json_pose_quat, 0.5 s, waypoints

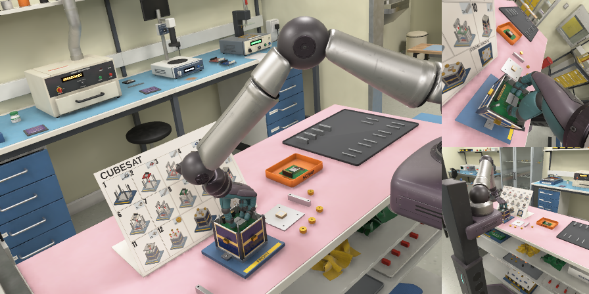R 497 271 964, -1 1 -100, 8 -100 -1, 29, tips 15 23 124, 24 67 125, 6 67 125, -10 43 56, -22 42 51. Base. Camera -223 833 1585, 73 -55 -41, -64 -75 -14
{"arm": {"position": [0.497, 0.271, 0.964], "rotation": [0.003, -0.999, -0.039, 0.007], "gripper": 0.029, "thumb": [0.015, 0.023, 0.124], "index": [0.024, 0.067, 0.125], "middle": [0.006, 0.067, 0.125], "ring": [-0.010, 0.043, 0.056], "little": [-0.022, 0.042, 0.051]}, "base": [0.000, 0.000, 0.000]}

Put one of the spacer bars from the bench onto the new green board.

{"arm": {"position": [0.485, 0.303, 1.008], "rotation": [-0.001, -0.999, -0.039, 0.005], "gripper": 0.033, "thumb": [0.015, 0.022, 0.124], "index": [0.024, 0.070, 0.125], "middle": [0.006, 0.070, 0.126], "ring": [-0.010, 0.040, 0.065], "little": [-0.022, 0.040, 0.058]}}
